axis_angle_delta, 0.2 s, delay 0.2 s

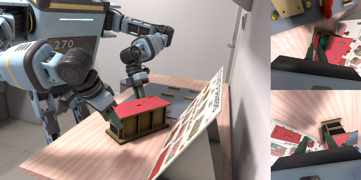R 600 -175 126, 7 49 -87, -99 14 0, 57. L 483 85 78, 42 -7 -91, 89 -14 42, 16. Base. Camera 1037 -539 426, -65 68 -33, 72 70 3

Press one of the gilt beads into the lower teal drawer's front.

right position: -2.4 4.6 0.8; rotation: -0.99 0.14 -0.04 11.8
left position: -2.5 1.1 2.7; rotation: -0.25 0.37 -0.89 6.6; gripper: 2.4
base: 0.0 0.0 0.0
